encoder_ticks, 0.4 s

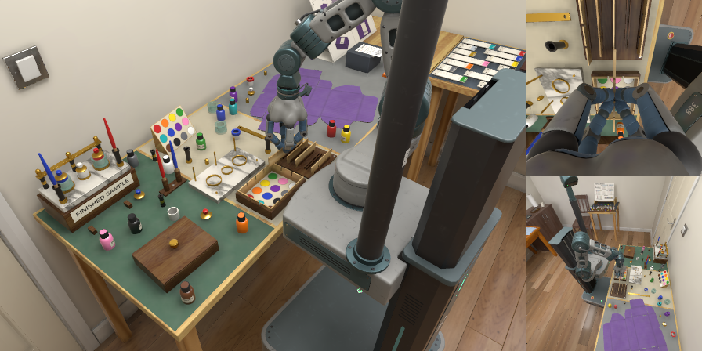R joints 87 -109 7 131 -5 42 -114, 331 -33 890, -1 6 -100, -77 64 5, 3, tips 0 -10 156, 11 0 157, 0 11 157, -11 0 156. Torso joints 569. Base. Camera -266 662 1595, 53 -53 -67, -73 -68 -3
3033,804,2123,3535,1994,2521,746,3,0,-10,156,11,0,157,0,11,157,-11,0,156,569,0,0,2048

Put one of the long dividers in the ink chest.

2978,754,2218,3481,1965,2456,867,0,0,12,142,-20,0,132,0,-21,132,20,0,133,569,0,0,2048
